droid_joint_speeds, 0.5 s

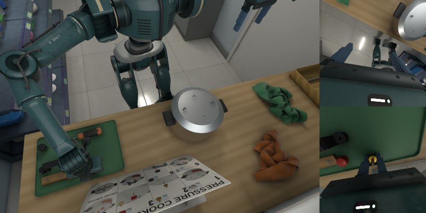R joints 93 63 -121 75 -80 64 -157, 470 -478 839, -1 0 -100, 25 97 0, 21. L joints 151 56 -119 109 -53 102 -131, 353 267 1209, 0 0 -100, 0 -100 0, 110. Torso joints 407. Base. Camera 677 -347 1552, -41 31 -86, 51 86 7

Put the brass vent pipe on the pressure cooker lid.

[0.15, 0.03, 0.01, 0.15, -0.05, 0.14, 0.08, 1.00, 0.00, 0.00, 0.00, 0.00, 0.00, 0.00, 0.00, 0.00, 0.000, 0.000, 0.000, 0.000]
